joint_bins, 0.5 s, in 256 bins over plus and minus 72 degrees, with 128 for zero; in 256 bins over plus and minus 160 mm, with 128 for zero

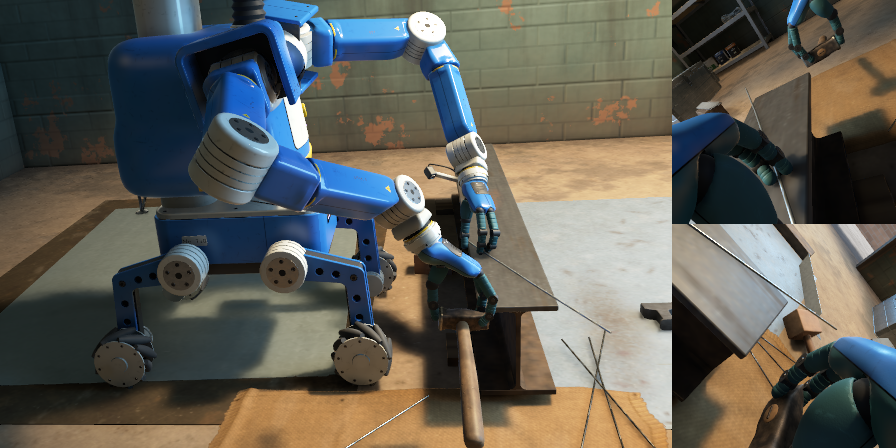R joints 13 84 -47 127 25 -55 70, 427 -346 215, -6 -10 -99, 100 -5 -5, 58, tips 14 11 125, 25 79 125, -1 89 126. L joints 83 42 -118 98 42 5 54, 482 -12 206, -12 -23 -97, -40 90 -16, 57, tips 19 -10 125, 21 -83 125, 3 -82 120. Torso joints 22. Base. Camera 379 -1467 784, -12 94 -33, 99 10 -8

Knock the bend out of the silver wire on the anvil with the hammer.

123 128 128 135 121 119 141 114 128 128 128 128 128 128 128 128 128 128 128 128 128 128 128 128 156 128 128 128 128 128 128 128 128 128 128 128 128 128
